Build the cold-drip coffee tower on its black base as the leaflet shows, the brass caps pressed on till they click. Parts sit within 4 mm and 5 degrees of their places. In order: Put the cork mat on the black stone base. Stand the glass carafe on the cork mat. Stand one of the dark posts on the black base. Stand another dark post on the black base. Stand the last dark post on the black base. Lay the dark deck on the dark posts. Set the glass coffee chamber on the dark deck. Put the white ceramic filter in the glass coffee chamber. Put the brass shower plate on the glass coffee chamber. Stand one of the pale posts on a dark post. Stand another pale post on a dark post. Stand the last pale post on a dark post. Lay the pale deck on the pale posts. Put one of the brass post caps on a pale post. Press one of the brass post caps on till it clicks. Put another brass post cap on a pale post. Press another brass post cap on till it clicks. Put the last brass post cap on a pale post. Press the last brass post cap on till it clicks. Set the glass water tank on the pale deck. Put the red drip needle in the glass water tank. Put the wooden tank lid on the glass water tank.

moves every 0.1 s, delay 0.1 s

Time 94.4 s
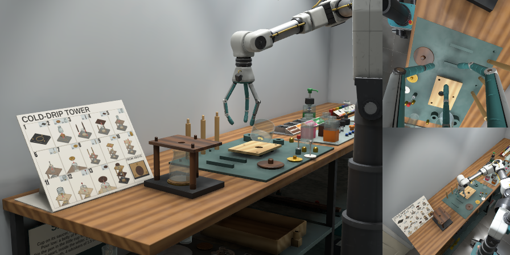C511 R547587739500600500432500573070t500458700i536520699m464520699e631486756

R550504544500488499500
R549504544500488499500
R549504544501488500500
R550504544501488500500
R551504544501488500500
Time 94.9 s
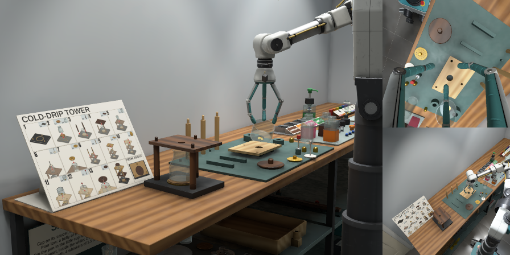C511 R570589759500600500419500559070t500458700i536520699m464520699e654485756

R550504543500488500500
R550504543500488500500
R550504544500488500500
R550504544501488500500
R550504544501488499500
